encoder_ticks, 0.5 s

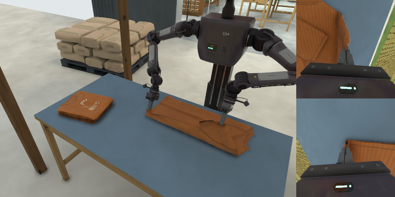R joints -1 70 -42 110 -22 -36 -2, 409 -323 59, 45 0 -89, -89 0 -45, 2. L joints 59 59 -87 127 -63 -50 55, 408 180 174, 45 0 -89, 89 0 45, 3. Torso joints 864. Base. Camera 1375 351 962, -67 -48 -57, -57 82 -1
2039,2845,1569,3294,1793,1640,2026,2,2725,2714,1057,3492,1327,1479,2672,3,864,0,0,2048

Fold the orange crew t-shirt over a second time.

1969,2880,1531,3323,1995,1652,1944,2,2670,2816,921,3603,1669,1324,2432,0,864,0,0,2048
